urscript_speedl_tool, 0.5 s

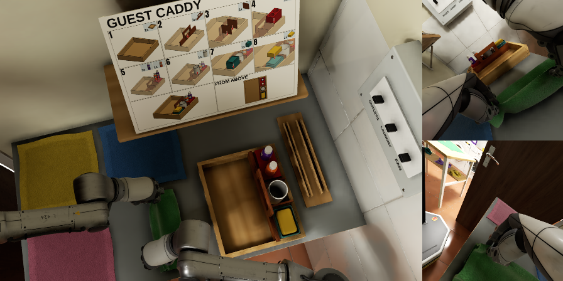R -134 1167 55, 1 100 0, -97 1 -25, 0, tips 18 47 132, 25 62 135, 6 61 135, -11 56 131. L -176 1165 230, 6 100 1, -97 7 -25, 0, tips 18 -47 133, 24 -62 136, 7 -62 135, -11 -54 131. Base. Camera 2083, 1 94 34, 100 -1 0

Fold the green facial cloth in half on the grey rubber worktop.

speedl(in_tool([0.001, 0.076, 0.067, 0.11, -0.01, -0.01]), a=5) # right
rq_move(255) # right
set_thumb([0.000, 0.000, 0.000]) # right
set_index([0.000, 0.000, 0.000]) # right
set_middle([0.000, 0.000, 0.000]) # right
set_ring([0.000, 0.000, 0.000]) # right
speedl(in_tool([-0.002, 0.083, 0.063, 0.09, -0.01, 0.01]), a=5) # left
rq_move(255) # left
set_thumb([0.000, -0.002, -0.001]) # left
set_index([-0.002, 0.002, 0.001]) # left
set_middle([-0.001, 0.003, 0.001]) # left
set_ring([0.000, 0.000, 0.000]) # left
set_base([0.000, 0.000, 0.000])
